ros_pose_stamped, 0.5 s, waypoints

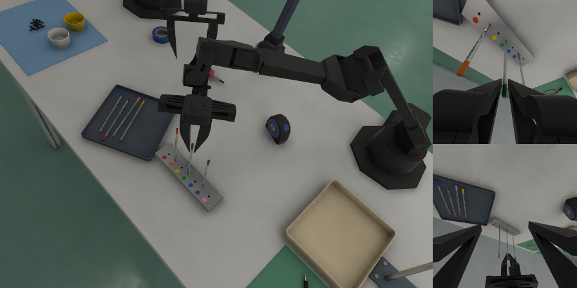R 311 -78 168, 40 37 -84, -68 74 0, 66. L 500 97 147, 41 29 -87, -57 82 1, 8. Camera 785 295 713, -48 -25 -84, -63 77 14
right_pose: {position: {x: 0.3113, y: -0.0779, z: 0.1676}, orientation: {x: -0.349, y: 0.894, z: 0.102, w: 0.262}}
right_gripper: {position: 0.0659}
left_pose: {position: {x: 0.4998, y: 0.0969, z: 0.1470}, orientation: {x: -0.288, y: 0.922, z: 0.080, w: 0.247}}
left_gripper: {position: 0.0084}

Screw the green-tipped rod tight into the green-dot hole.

right_pose: {position: {x: 0.3113, y: -0.0779, z: 0.1674}, orientation: {x: -0.349, y: 0.894, z: 0.102, w: 0.261}}
left_pose: {position: {x: 0.5008, y: 0.0954, z: 0.1426}, orientation: {x: 0.016, y: 0.969, z: 0.004, w: 0.248}}
left_gripper: {position: 0.0000}
